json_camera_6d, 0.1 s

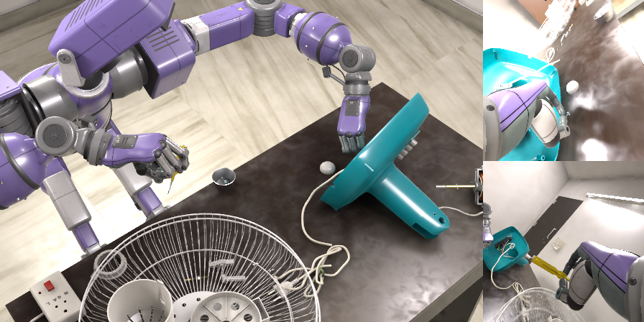R -113 28 1143, 63 63 46, 77 -40 -49, 1, tips 18 34 106, 18 57 108, 6 45 63, -10 43 55. L 274 -30 1556, 24 72 65, 33 -69 64, 0, tips 17 -38 106, 19 -51 108, 7 -44 67, -10 -42 60. Camera 1143, -3 -68 -73
{"right": {"position": [-0.113, 0.028, 1.143], "rotation": [0.122, -0.667, 0.735, 0.769, -0.405, -0.495], "gripper": 0.001, "thumb": [0.018, 0.034, 0.106], "index": [0.018, 0.057, 0.108], "middle": [0.006, 0.045, 0.063], "ring": [-0.010, 0.043, 0.055]}, "left": {"position": [0.274, -0.030, 1.556], "rotation": [-0.912, -0.057, 0.405, 0.329, -0.692, 0.643], "gripper": 0.000, "thumb": [0.017, -0.038, 0.106], "index": [0.019, -0.051, 0.108], "middle": [0.007, -0.044, 0.067], "ring": [-0.010, -0.042, 0.060]}}

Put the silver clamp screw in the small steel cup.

{"right": {"position": [-0.113, 0.028, 1.143], "rotation": [0.122, -0.667, 0.735, 0.769, -0.405, -0.495], "gripper": 0.001, "thumb": [0.019, 0.042, 0.102], "index": [0.019, 0.049, 0.103], "middle": [0.006, 0.045, 0.063], "ring": [-0.010, 0.042, 0.056]}, "left": {"position": [0.253, -0.035, 1.555], "rotation": [-0.897, -0.117, 0.426, 0.385, -0.678, 0.626], "gripper": 0.000, "thumb": [0.018, -0.040, 0.105], "index": [0.020, -0.049, 0.106], "middle": [0.007, -0.044, 0.067], "ring": [-0.010, -0.042, 0.059]}}
